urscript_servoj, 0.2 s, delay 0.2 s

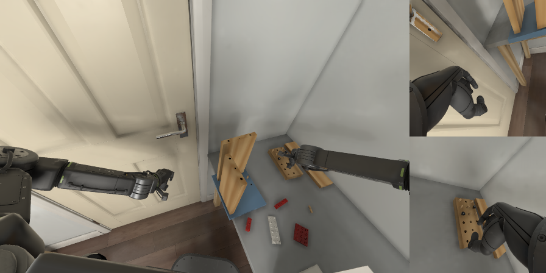R joints 86 55 -122 96 -143 51 -83, 552 -330 877, 0 1 -100, 91 -42 0, 10, tips 15 24 90, 15 56 91, 6 37 62, -8 34 55, -18 33 50. L joints 72 59 -123 120 5 -47 93, 411 207 825, 1 0 -100, -97 24 -1, 10, tips 14 -24 90, 14 -56 92, 6 -36 63, -8 -33 56, -18 -33 50. Torso joints 790. Base. Camera 133 9 1460, 68 8 -73, 12 -99 0
servoj([1.5093, 0.9593, -2.1297, 1.6809, -2.4956, 0.8824, -1.4419]) # right
rq_move(223) # right
set_thumb([0.015, 0.024, 0.090]) # right
set_index([0.015, 0.056, 0.091]) # right
set_middle([0.006, 0.037, 0.062]) # right
set_ring([-0.008, 0.034, 0.055]) # right
set_little([-0.018, 0.033, 0.050]) # right
servoj([1.2563, 1.0272, -2.1444, 2.0880, 0.0838, -0.8204, 1.6162]) # left
rq_move(224) # left
set_thumb([0.014, -0.024, 0.090]) # left
set_index([0.014, -0.056, 0.092]) # left
set_middle([0.006, -0.036, 0.063]) # left
set_ring([-0.008, -0.033, 0.056]) # left
set_little([-0.018, -0.033, 0.050]) # left
set_torso([0.790])
set_base([0.000, 0.000, 0.0000])

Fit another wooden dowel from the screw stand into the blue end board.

servoj([1.3929, 0.7136, -2.1603, 1.0662, -2.1989, 0.5629, -1.7091]) # right
set_middle([0.006, 0.037, 0.061]) # right
servoj([1.2589, 1.0295, -2.1449, 2.0916, 0.0860, -0.8213, 1.6143]) # left
rq_move(225) # left
set_little([-0.017, -0.033, 0.050]) # left
set_torso([0.789])
set_base([0.000, 0.000, 0.0003])
